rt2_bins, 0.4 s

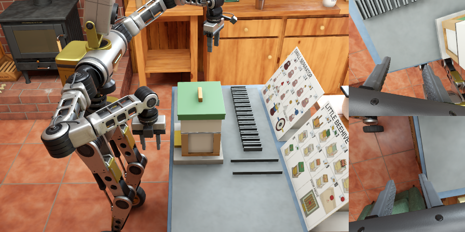R 320 -319 1054, 0 1 -100, 98 18 0, 40. L 479 240 1175, 0 0 -100, -34 -94 0, 56. Base. Camera 597 -1172 1877, -17 77 -61, 98 19 -4

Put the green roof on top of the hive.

1 128 128 128 128 128 128 161 128 128 128 128 128 128 126 128 128 128
